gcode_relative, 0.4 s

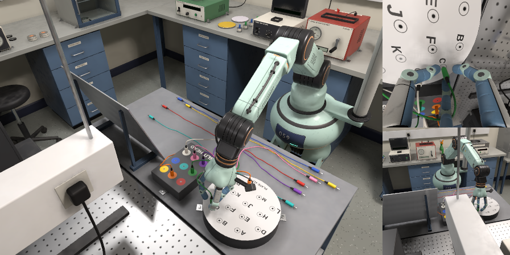R 656 62 73, 24 -9 -97, 91 -34 25, 27, tips 0 -21 147, 19 11 147, -19 11 147. Base. Camera 1043 399 766, -53 -57 -63, -70 71 -4

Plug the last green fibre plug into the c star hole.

G91 G1 X0.3 Y-0.8 Z-1.1 A0.0 B0.0 C0.0 S9.2
M100 (thumb) 0.0 7.2 0.0
M100 (index) -5.7 -3.2 0.1
M100 (middle) 5.0 -3.3 0.1
